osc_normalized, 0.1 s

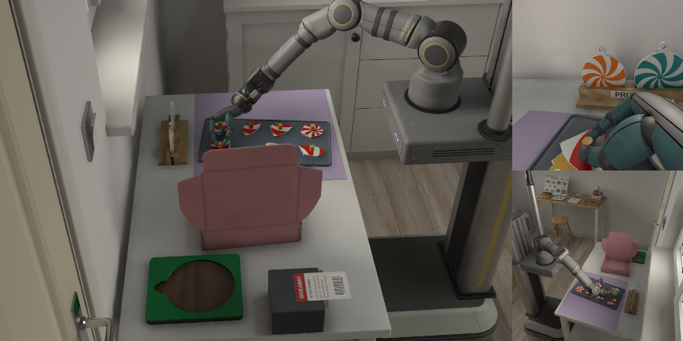R 636 -20 25, 11 76 -64, 99 -14 0, 3, tips 13 27 104, 14 48 105, 5 37 60. Base. Camera 629 1528 1200, -5 -77 -64, -100 7 -1

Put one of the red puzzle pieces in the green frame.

[0.000, 0.000, 0.005, 0.000, 0.000, 0.000, 0.99, 0.000, 0.009, -0.003, -0.002, -0.007, -0.001, 0.000, 0.001, -0.010, 0.000, 0.000, 0.000]
